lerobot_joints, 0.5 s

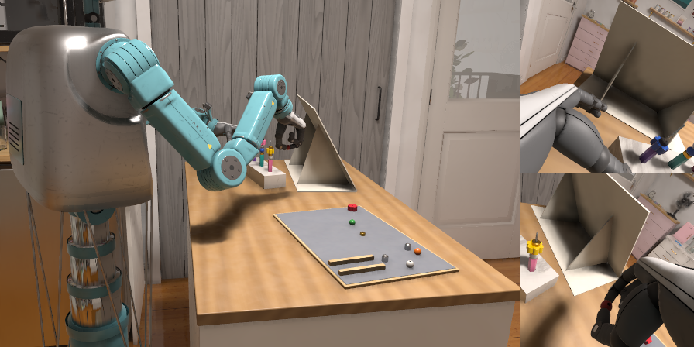R joints 35 17 -13 111 21 -98 27, 524 -200 152, 0 17 -99, 100 -4 -1, 4, tips 18 33 106, 18 59 108, 7 44 64. L joints 52 14 3 35 77 -68 -6, 635 193 94, -8 -92 -37, -99 4 12, 96, tips 15 12 123, 21 -106 124, 4 -106 125. Torso joints 382. Base. Camera -360 -1256 463, 57 77 -27, 81 -59 2
{"right_j1.pos": 34.9, "right_j2.pos": 17.1, "right_j3.pos": -13.2, "right_j4.pos": 110.6, "right_j5.pos": 21.3, "right_j6.pos": -97.7, "right_j7.pos": 26.8, "right_grip.pos": 4, "right_thumb_x.pos": 17.7, "right_thumb_y.pos": 32.9, "right_thumb_z.pos": 106.4, "right_index_x.pos": 18.3, "right_index_y.pos": 58.8, "right_index_z.pos": 108.1, "right_middle_x.pos": 6.7, "right_middle_y.pos": 44.0, "right_middle_z.pos": 64.3, "left_j1.pos": 51.7, "left_j2.pos": 14.4, "left_j3.pos": 2.6, "left_j4.pos": 35.0, "left_j5.pos": 76.9, "left_j6.pos": -67.7, "left_j7.pos": -5.9, "left_grip.pos": 100, "left_thumb_x.pos": 15.2, "left_thumb_y.pos": 12.0, "left_thumb_z.pos": 123.1, "left_index_x.pos": 21.2, "left_index_y.pos": -105.6, "left_index_z.pos": 124.2, "left_middle_x.pos": 4.1, "left_middle_y.pos": -106.2, "left_middle_z.pos": 125.3, "t1.pos": 381.6, "forward.pos": 0.0, "left.pos": 0.0, "turn_left.pos": 0.0}

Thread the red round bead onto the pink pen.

{"right_j1.pos": 49.3, "right_j2.pos": 12.4, "right_j3.pos": -27.1, "right_j4.pos": 91.3, "right_j5.pos": 32.5, "right_j6.pos": -87.1, "right_j7.pos": 18.3, "right_grip.pos": 0, "right_thumb_x.pos": 17.6, "right_thumb_y.pos": 34.8, "right_thumb_z.pos": 105.0, "right_index_x.pos": 18.3, "right_index_y.pos": 54.9, "right_index_z.pos": 106.4, "right_middle_x.pos": 6.7, "right_middle_y.pos": 44.1, "right_middle_z.pos": 64.2, "left_j1.pos": 51.8, "left_j2.pos": 14.3, "left_j3.pos": 2.7, "left_j4.pos": 34.6, "left_j5.pos": 76.9, "left_j6.pos": -67.7, "left_j7.pos": -6.1, "left_grip.pos": 100, "left_thumb_x.pos": 15.1, "left_thumb_y.pos": 11.9, "left_thumb_z.pos": 123.1, "left_index_x.pos": 21.2, "left_index_y.pos": -105.6, "left_index_z.pos": 124.3, "left_middle_x.pos": 4.1, "left_middle_y.pos": -106.1, "left_middle_z.pos": 125.3, "t1.pos": 382.3, "forward.pos": -0.3, "left.pos": -0.1, "turn_left.pos": 0.0}
